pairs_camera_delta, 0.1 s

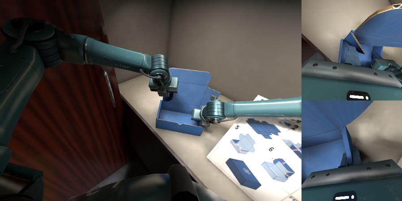R 252 100 614, 10 31 95, 98 16 -15, 9. L 76 -29 557, 24 35 90, 95 9 -29, 0. Base. Head 12 42. Camera 510, 0 -74 -67

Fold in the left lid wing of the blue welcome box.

R: position x=+0 y=+8 z=+7 rotation rx=+0.6 ry=+1.1 rz=-0.4 grip=-5 | L: position x=+26 y=-13 z=+15 rotation rx=+3.4 ry=-1.6 rz=+0.2 grip=+1 | base forward=+0 left=+0 turn_left=+0.0
